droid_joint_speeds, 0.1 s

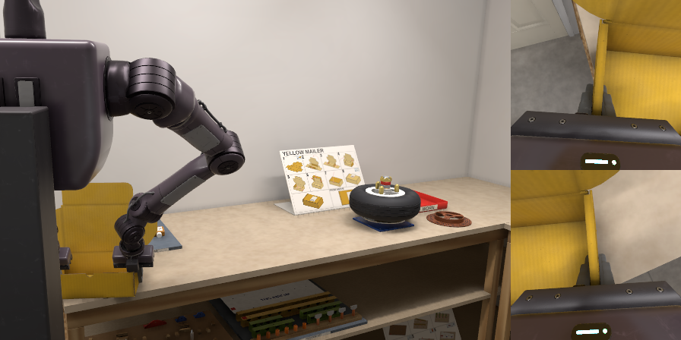R joints 51 35 -104 87 -24 -46 120, 462 -132 22, 44 -1 -90, -1 -100 0, 9. L joints 50 31 -102 85 -25 -47 120, 463 102 22, 44 0 -90, 0 -100 0, 9. Torso joints 946. Base. Camera -948 -328 664, 97 -11 -22, -11 -99 1

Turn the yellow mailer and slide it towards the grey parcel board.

[0.00, 0.00, 0.00, 0.00, 0.00, 0.00, 0.00, 0.94, 0.00, 0.00, 0.00, 0.00, 0.00, 0.00, 0.00, 0.93, 0.000, 0.029, 0.171, -0.39]
